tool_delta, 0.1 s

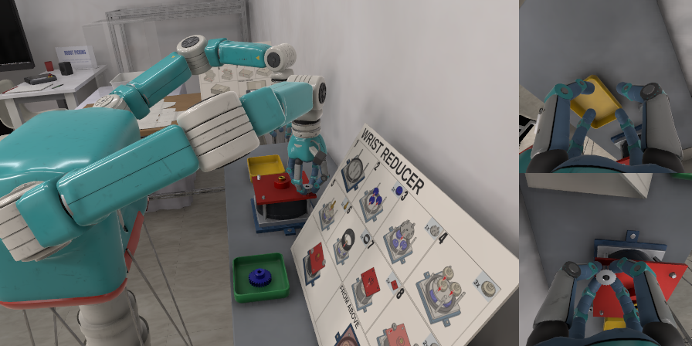R 76 416 781, 0 100 0, -83 0 56, 20, tips 0 -16 123, 17 0 123, 0 18 123, -17 0 123. L 42 400 1106, 0 100 0, 97 0 26, 44, tips 0 29 123, 28 0 123, 0 -29 124, -29 0 123. Base. Camera 510, -3 43 90, 100 8 0

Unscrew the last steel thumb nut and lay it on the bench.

R501502499500500440485t500526482i467500475m500463473r535500473 L500500500500500500499t500500500i501500500m500500500r500500500 B500500500
